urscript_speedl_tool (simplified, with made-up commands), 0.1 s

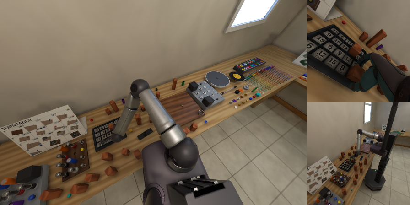R -293 863 295, 2 100 1, -49 0 87, 67, tips 16 5 124, 24 87 125, 7 88 125, -10 41 60, -22 40 54. Base. Camera 924, 0 82 58, 100 0 0

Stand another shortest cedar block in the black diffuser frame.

speedl(in_tool([-0.003, 0.007, -0.032, 0.00, 0.00, 0.00]), a=5)
rq_move(75)
set_thumb([0.000, 0.000, 0.000])
set_index([0.000, 0.000, 0.000])
set_middle([0.000, 0.000, 0.000])
set_ring([0.000, 0.011, 0.009])
set_little([0.000, 0.000, 0.000])
set_base([0.000, 0.000, 0.00])
